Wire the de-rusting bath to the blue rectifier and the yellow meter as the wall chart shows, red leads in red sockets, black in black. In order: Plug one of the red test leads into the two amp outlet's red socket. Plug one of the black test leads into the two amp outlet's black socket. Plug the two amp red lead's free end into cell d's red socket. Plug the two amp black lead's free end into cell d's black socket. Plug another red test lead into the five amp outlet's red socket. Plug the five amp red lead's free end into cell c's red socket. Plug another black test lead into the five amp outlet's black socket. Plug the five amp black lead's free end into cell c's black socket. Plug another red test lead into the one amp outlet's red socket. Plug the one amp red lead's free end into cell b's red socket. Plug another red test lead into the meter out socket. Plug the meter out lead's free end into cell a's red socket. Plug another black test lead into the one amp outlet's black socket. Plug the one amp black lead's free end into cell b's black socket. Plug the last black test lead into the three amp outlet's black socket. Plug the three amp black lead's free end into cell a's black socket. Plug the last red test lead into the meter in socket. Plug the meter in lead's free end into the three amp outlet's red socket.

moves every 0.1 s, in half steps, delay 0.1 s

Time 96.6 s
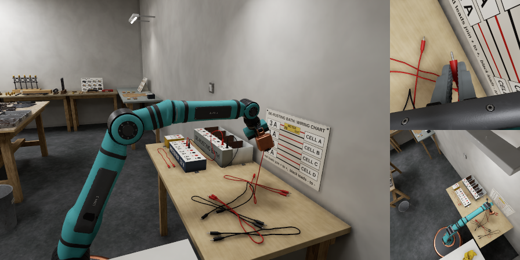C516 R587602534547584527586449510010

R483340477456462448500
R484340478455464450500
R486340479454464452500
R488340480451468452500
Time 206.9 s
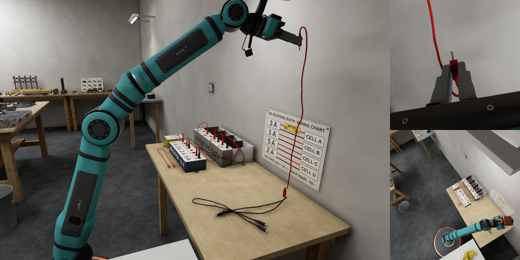C516 R585487455595531501499500600011

hold
hold
hold
hold
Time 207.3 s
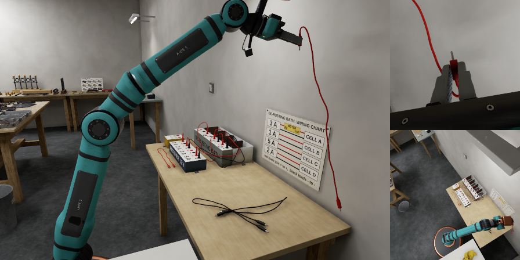C516 R585487455595531501499500600011

hold
hold
hold
hold
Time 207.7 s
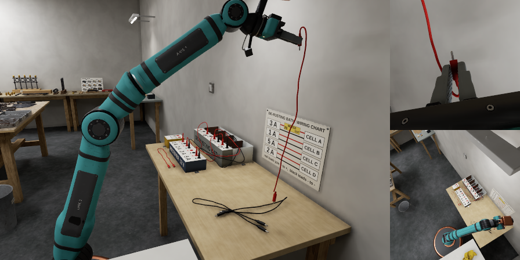C516 R585487455595531501499500600011

hold
hold
hold
hold
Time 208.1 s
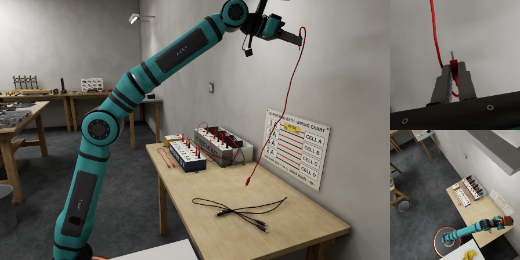C516 R585487455595531501499500600011

hold
hold
hold
hold
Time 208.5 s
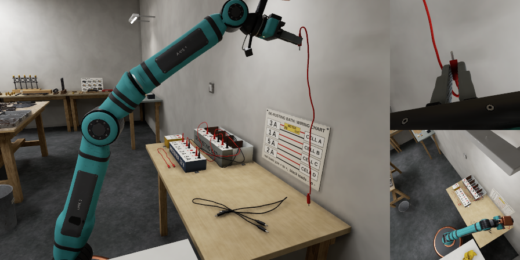C516 R585487455595531501499500600011

hold
hold
hold
hold
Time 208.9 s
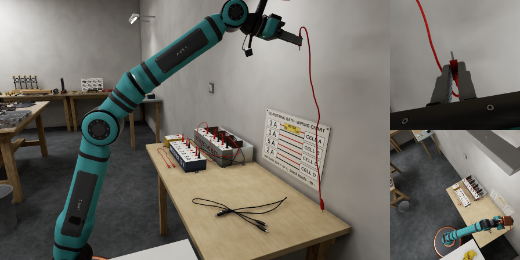C516 R585487455595531501499500600011

hold
hold
hold
hold
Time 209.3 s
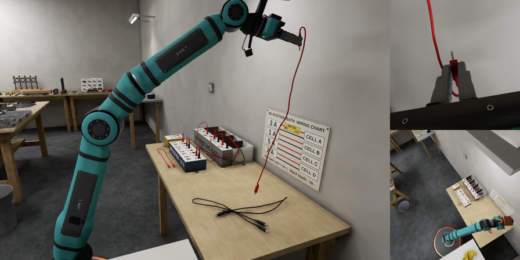C516 R585487455595531501499500600011

hold
hold
hold
hold
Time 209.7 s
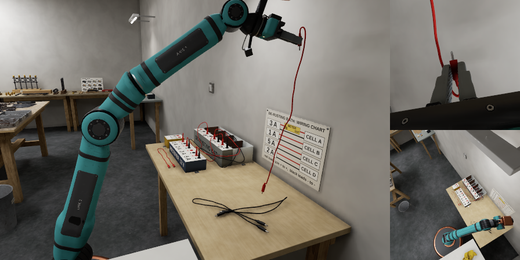C516 R585487455595531501499500600011

hold
hold
hold
hold
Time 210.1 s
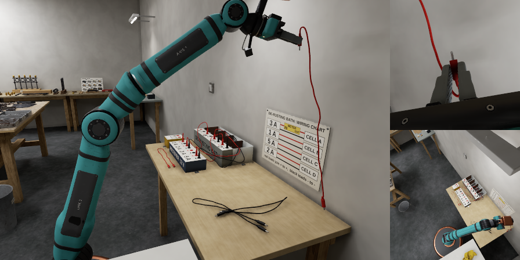C516 R585487455595531501499500600011

hold
hold
hold
hold
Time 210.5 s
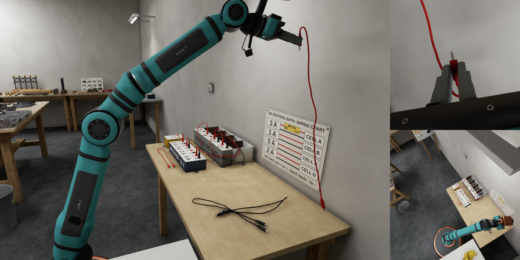C516 R585487455595531501499500600011

hold
hold
hold
hold
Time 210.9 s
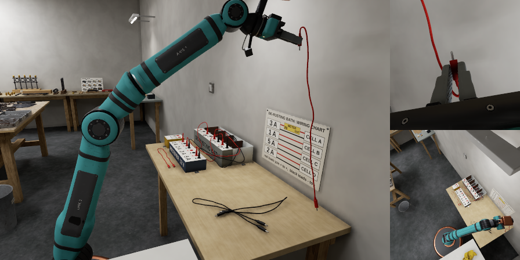C516 R585487455595531501499500600011

hold
hold
hold
hold
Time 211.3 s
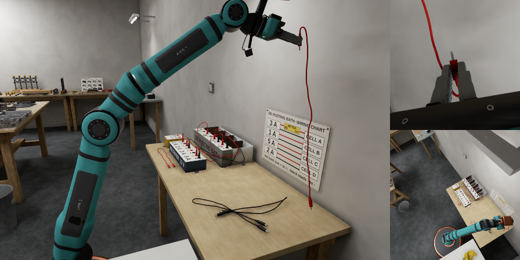C516 R585487455595531501499500600011

hold
hold
hold
hold
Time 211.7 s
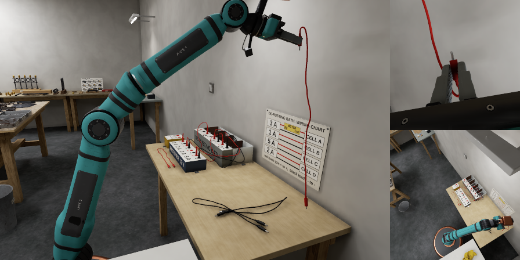C516 R585487455595531501499500600011

hold
hold
hold
hold
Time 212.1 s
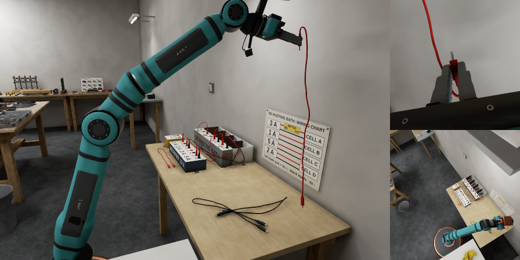C516 R585487455595531501499500600011

hold
hold
hold
hold
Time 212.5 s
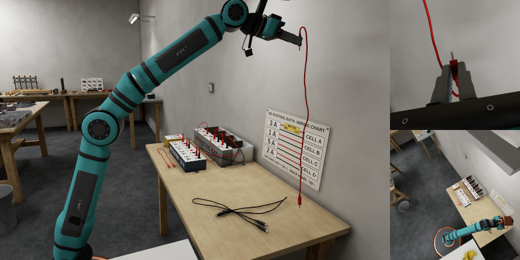C516 R585487455595531501499500600011

hold
hold
hold
hold
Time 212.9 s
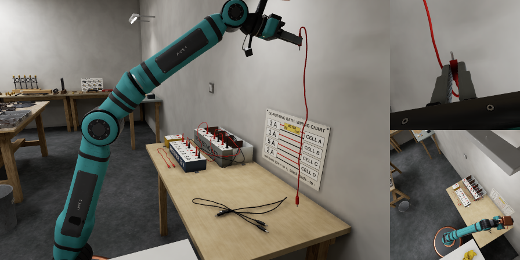C516 R585487455595531501499500600011

hold
hold
hold
hold
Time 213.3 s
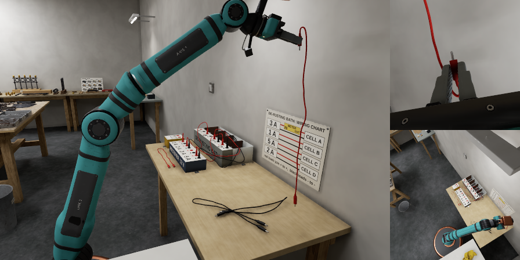C516 R585487455595531501499500600011

hold
hold
hold
hold
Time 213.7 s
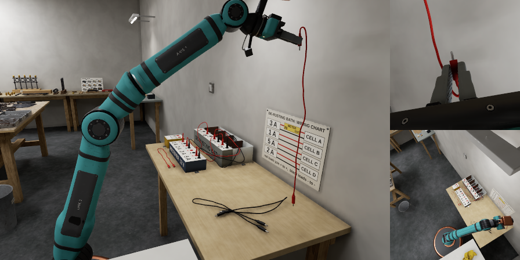C516 R585487455595531501499500600011

hold
hold
hold
hold
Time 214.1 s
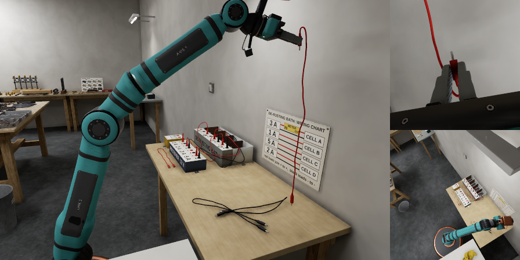C516 R585487455595531501499500600011

hold
hold
hold
hold
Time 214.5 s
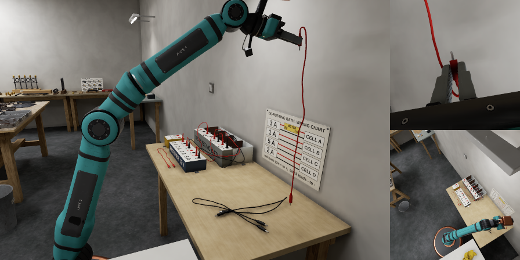C516 R585487455595531501499500600011

R475500519499500502500
R455504538499502504500
R427504562501504506500
R414510575501504506500
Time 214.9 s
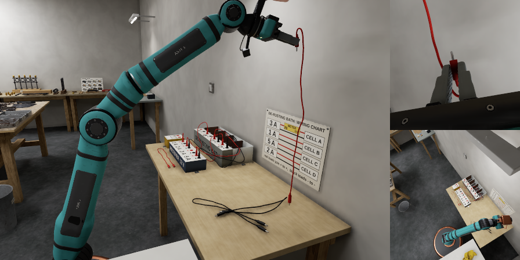C516 R580488459595532501499500600011

R405512583501504506500
R403514586501502506500
R403514586499502504500
R403514586
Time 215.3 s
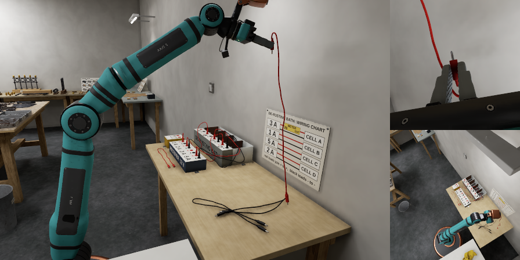C516 R565490473594535498502500600011

R401512588
R401510588
R403512589
R404512588500498500500
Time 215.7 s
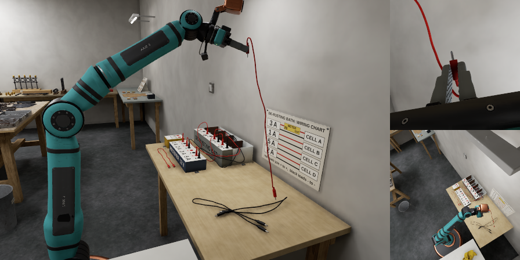C516 R547493489594535498502501600011

R404512588500498497500
R404512588501496496500
R406520592500494497500
R411530595501492498500
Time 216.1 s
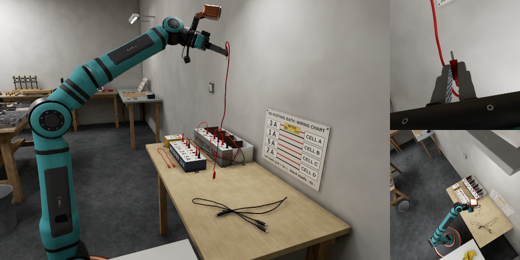C516 R527496508594533499501501600011

R422548601500492503500
R429564607499492504500
R440580610498492509500
R446590612496492512500
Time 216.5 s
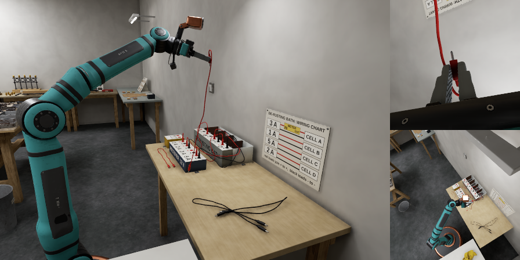C516 R514504525594534502497501600011

R453598613495492514500
R456600612495492514500
R454602611495494514500
R454600611494494511500
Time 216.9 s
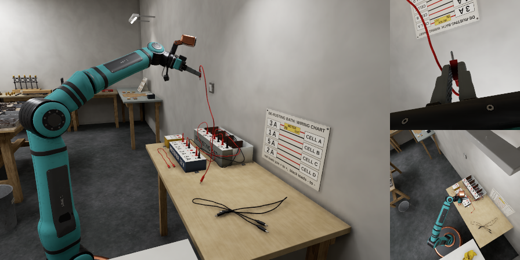C516 R505522547591540506492504600011

R454600611494496511500
R453598610493496509500
R453598610494498508500
R454598608492498507500
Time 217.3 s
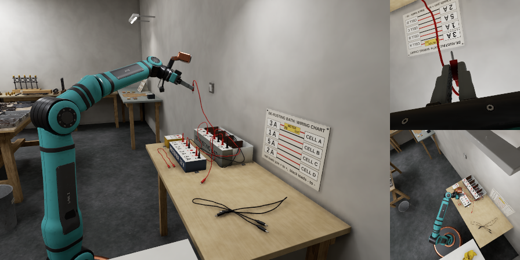C516 R496541568588547506489507599011

R457596608494500505500
R457598608494500505500
R454598608494500505500
R454596608495500504500
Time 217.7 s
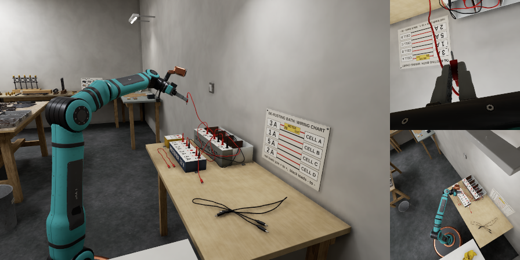C516 R487562592586550504488512599011

R455594607493502502500
R457594608494502501500
R457594608496504499500
R455594610
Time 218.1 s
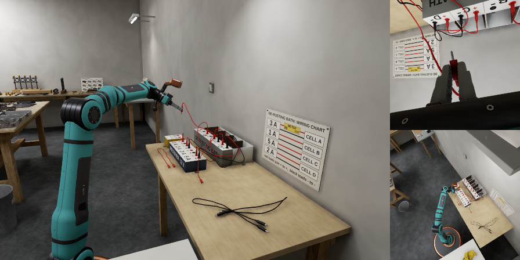C516 R480579610586551501489516598011

R454592611498504499500
R453586613500504497500
R452578620502504497500
R453568623506504495500
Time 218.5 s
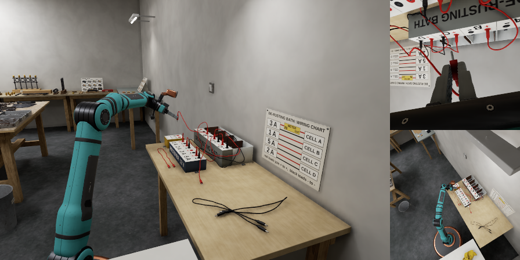C516 R470598635587550498493517598011

R451558629509504495500
R448550632513504493500
R449546635516504492500
R460546626519504492500
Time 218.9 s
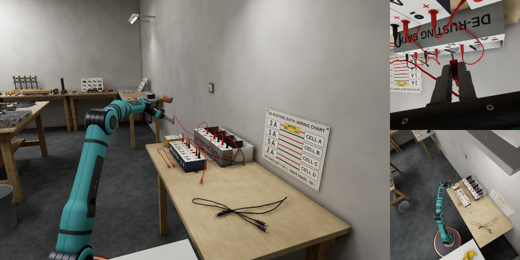C516 R462609656588548498496512599011

R495554582516502492500
R536560528512502494500
R564556479508500496500
R569550457
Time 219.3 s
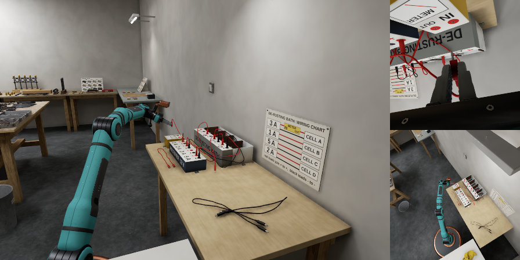C516 R462621673590543500499502600011

R556538457502500501500
R541528466
R523514480
R509506489
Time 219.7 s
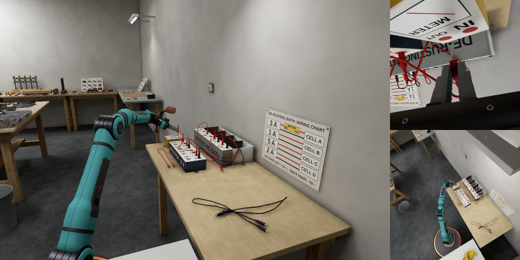C516 R472628666590543501498501600011

R501498496
hold
hold
hold
hold
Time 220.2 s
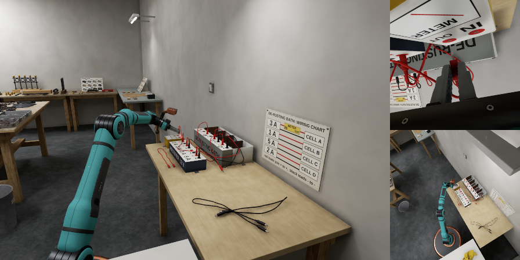C516 R472629666590544501499501600011

R502496494
hold
hold
hold
R500500497501500498500
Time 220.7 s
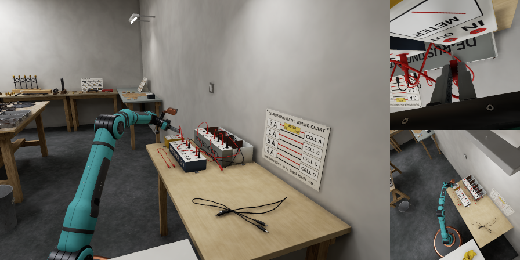C516 R473629665590544501499501600011

R500506500502500497500
R500512500502500497500
R500514500
R500512497
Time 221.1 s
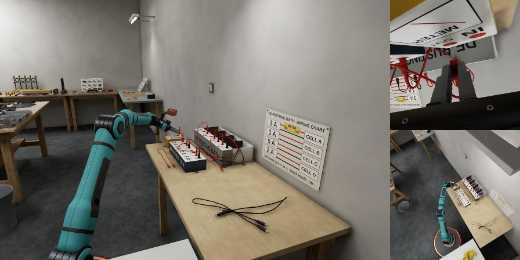C516 R473631666591542501499500600011

R500510497
R500508497
R500506497
hold
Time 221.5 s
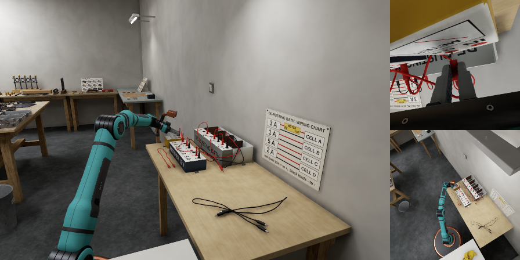C516 R473634666591542501499500600011

hold
hold
R500504497
R500512497
R500520497
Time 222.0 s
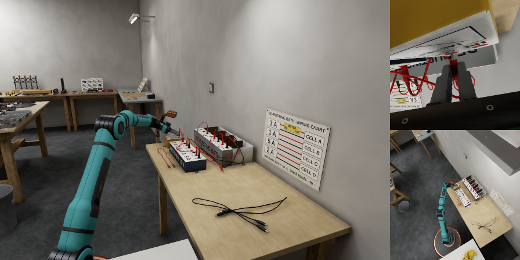C516 R473634666591542502499500600011

R500522497
R500522497
R500520497
hold
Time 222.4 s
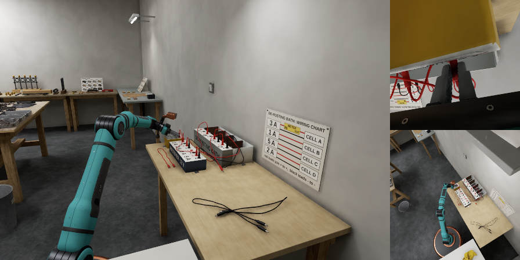C516 R473637666591541502498499600011

R500514497
R500506497
R500498497
R500494497
hold
